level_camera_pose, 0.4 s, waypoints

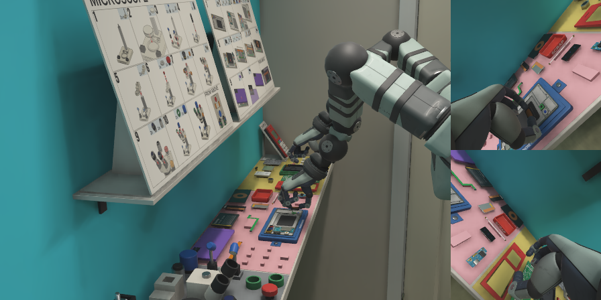R 211 505 1514, 0 100 -1, -96 0 29, 20, tips 14 16 91, 14 62 91, 5 36 62, -9 34 56. L 155 556 1297, 0 100 -1, 97 0 -25, 9, tips 15 -24 91, 15 -54 92, 6 -37 53, -8 -35 47. Base. Camera 591, -1 28 96, 100 5 0
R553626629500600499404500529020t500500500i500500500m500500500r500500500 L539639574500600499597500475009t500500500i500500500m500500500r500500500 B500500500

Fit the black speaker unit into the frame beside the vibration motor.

R553626628500600499404500529020t499499499 L541642582500600500597500475000t499495498i501506497m500500501r500499499
